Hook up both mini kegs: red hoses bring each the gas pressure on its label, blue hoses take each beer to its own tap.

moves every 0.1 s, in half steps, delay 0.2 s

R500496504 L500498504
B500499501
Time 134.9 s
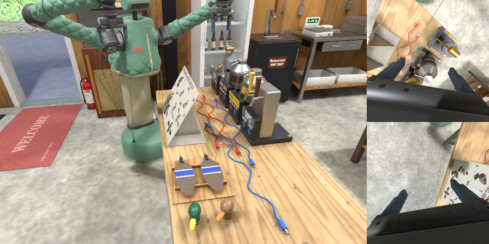C531 R412563542500600500584500555110e295529589 L554561617500600500584500555110e574527741

B501496503
B503492505
B504489508
B505485510
B507481513
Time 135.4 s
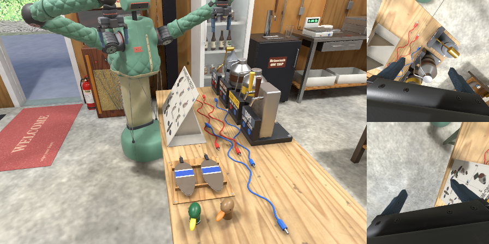C531 R413563540500600500583500556110e296529585 L554561618500600500583500556110e572527741

B509477516
B510473518
B511470520
B512467523
B513465525
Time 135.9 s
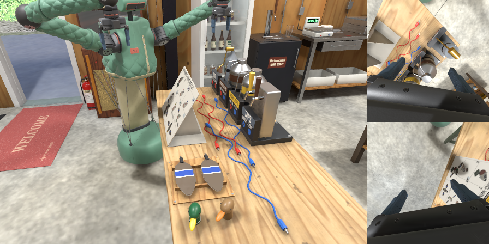C531 R418563530500600500579500561110e298529567 L554561616500600500579500561110e563527741

B514460527
R500498502 B516457529
B517456531
B518452533
B519450535
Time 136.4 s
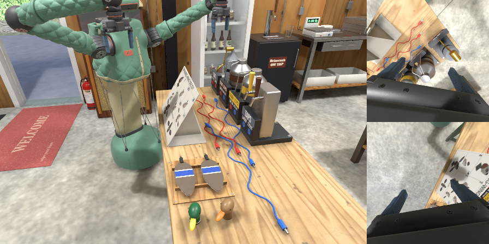C531 R425563516500600500573500568110e302529545 L553560615500600500573500568110e552527740

B519449536
B521445538
B522443539
B522441540
B522441540
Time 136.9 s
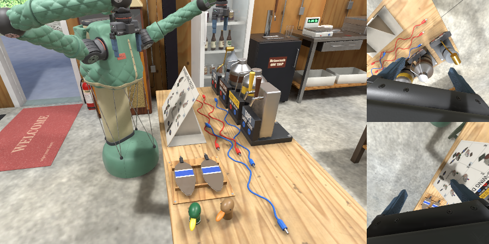C531 R442563495500600500561500579110e316529501 L552560612500600500561500579110e531527735

B524440542
B524440543
B524438543
B524437543
B524437544
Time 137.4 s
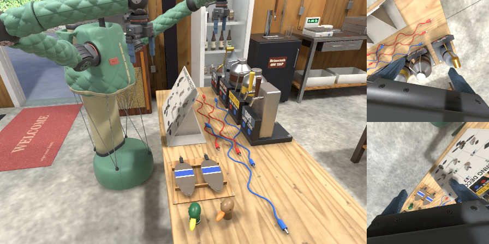C531 R462563476500600500548500588110e337529462 L552561609500600500548500588110e511527727

B524438543
B524437543
B524437544
B524438543
B524438543
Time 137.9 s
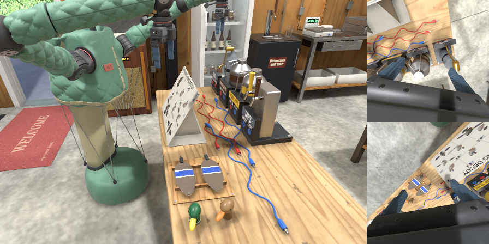C531 R485563459500600500532500595110e365529425 L551561606500600500532500595110e491527716

B524440542
B523442541
B522443540
B521443539
B521445538
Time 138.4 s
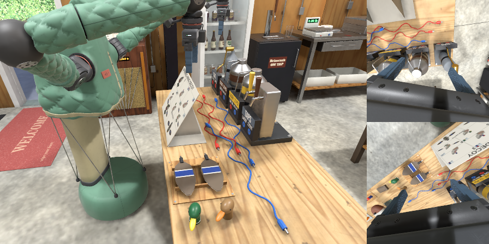C531 R510563448500600500517500599110e397529394 L552561603500600500517500599110e475527702

B520449536
B518451534
B518452533
B517455531
B516459529
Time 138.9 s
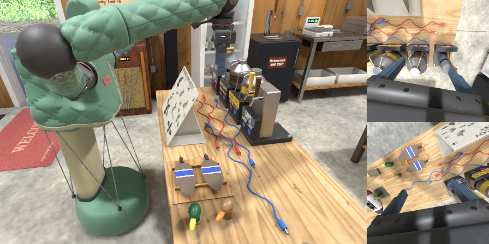C531 R531563441500600500504500600110e422529376 L553561601500600500504500600110e465527691

B515460527
B513464524
B512467523
B511471521
B509474518
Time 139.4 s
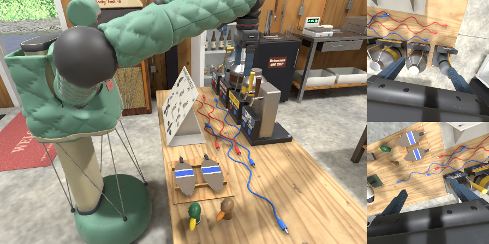C531 R550563438500600500493500600110e453529359 L554561599500600500493500600110e455527677

B508478515
B507481513
B505485511
B504488508
B503492505
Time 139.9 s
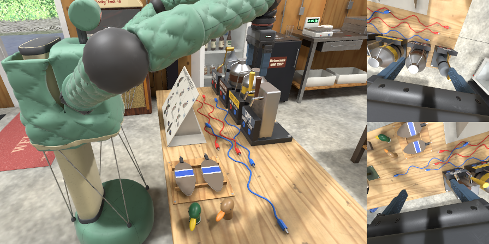C531 R560563437500600500487500599110e467529353 L554561598500600500487500599110e451527670

hold
hold
hold
hold
hold
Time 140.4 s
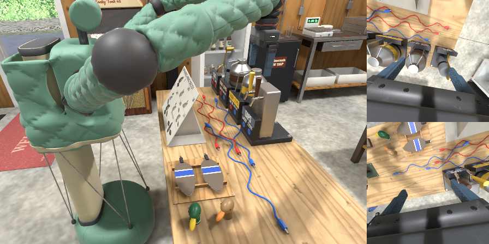C531 R561563437500600500486500599110e469529352 L554561598500600500486500599110e451527669

R498500498
Re514496507 Le514500495
hold
Re514490507 L496498502e512496497
Re514488507 Le514494497
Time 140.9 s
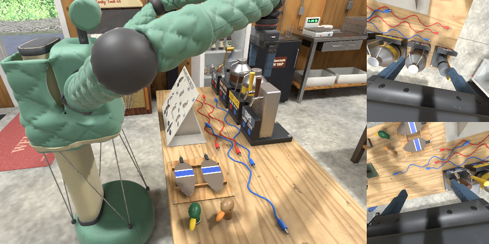C531 R561563437500600500486500599110e469529352 L555560598500600500486500599110e451526669

Re514486507 Le514492497
Re514488507 Le514492497
R498498502e516486507 L498500502e514492497
Re516484505 Le514490499
Re514484505 Le514488499
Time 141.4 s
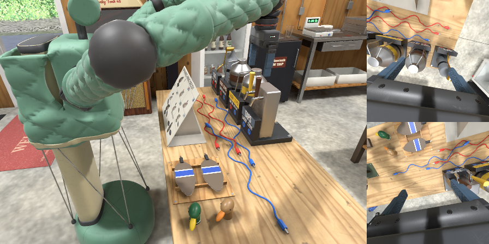C531 R561563437500600500486500599110e470525351 L554561598500600500486500599110e451523670

Re514480505 Le514486499
Re516480505 Le514486499
Re516478505 Le516482499
Re516476505 Le516482499
Re516476505 Le516482499
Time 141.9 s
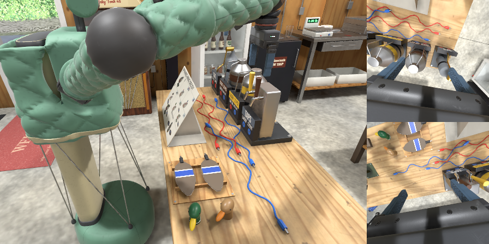C531 R561563437500600500486500599110e470520349 L554561598500600500486500599110e452518672

Re516476505 Le516482499
Re516474505 Le516480499
Re516472505 Le516478499
R496498502e518472505 Le516478499
Re518470505 Le516478499
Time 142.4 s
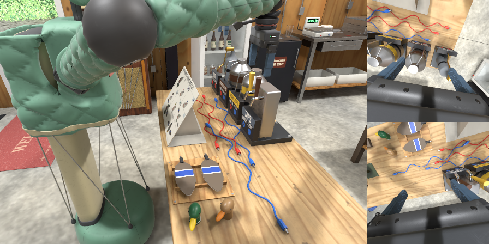C531 R561563437500600500486500599110e471513348 L554561598500600500486500599110e452511674

Re518470507 Le518478497
Re518470507 Le518478497
Re518472507 Le518480497
Re519472507 Le518480497
Re519470507 Le518478497
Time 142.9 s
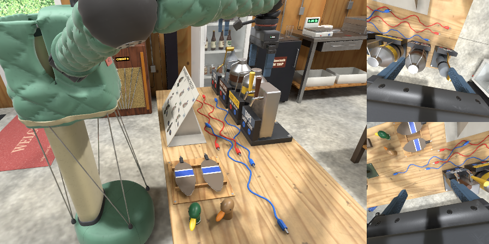C531 R561563437500600500486500599110e472505347 L554561598500600500486500599110e453504675

Re519468507 Le518476495
Re519470509 Le518476495
Re519472509 Le518480495
Re519472509 Le518480495
Re521472510 Le518480495
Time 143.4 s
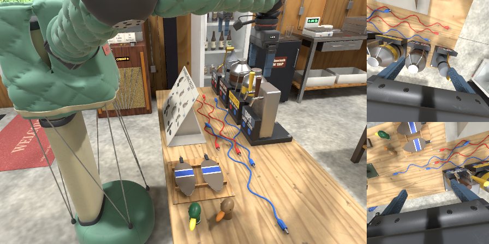C531 R561563437500600500486500599110e473497346 L554561598500600500486500599110e454496676

Re521470512 Le518478495
Re521468512 Le521478494
Re521470512 Le521480494
Re521470512 Le521480494
Re523470512 Le521480494
